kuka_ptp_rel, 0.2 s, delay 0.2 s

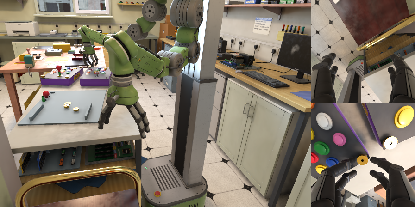R joints 49 43 9 51 125 130 129, 431 -659 75, -10 -9 -99, 68 -74 0, 35, tips 18 -25 146, 18 25 147, -18 24 146, -18 -24 146. L joints 38 -12 82 45 115 154 -142, 417 461 139, 0 0 -100, 79 -62 0, 126, tips 18 74 147, 18 -74 147, -18 -74 147, -18 74 147. Torso joints 747. Base. Camera 536 1050 494, -33 -85 -41, -94 34 3

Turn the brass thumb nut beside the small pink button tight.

R: PTP_REL {A1 0.57, A2 -2.05, A3 2.26, A4 0.39, A5 4.23, A6 -2.81, A7 -23.53}
R: GRIP(33.8)
